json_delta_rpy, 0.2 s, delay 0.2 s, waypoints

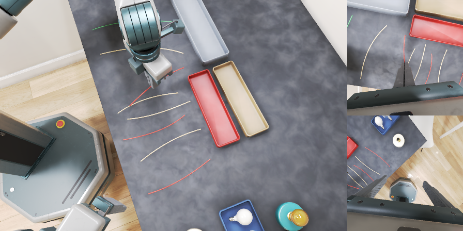R 600 50 223, 0 0 -100, 0 -100 0, 128. L 467 431 66, -1 0 -100, 94 -34 -1, 1. Camera 703 190 743, -19 26 -95, 86 50 -4

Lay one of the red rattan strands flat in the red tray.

{"right": {"position": {"x": 0.0, "y": 0.2, "z": 0.0}, "rotation": {"roll": 0.1, "pitch": 0.0, "yaw": 0.0}}, "left": {"position": {"x": 73.9, "y": 18.1, "z": 0.4}, "rotation": {"roll": 0.3, "pitch": -0.3, "yaw": 29.3}, "grip": 0.00}}
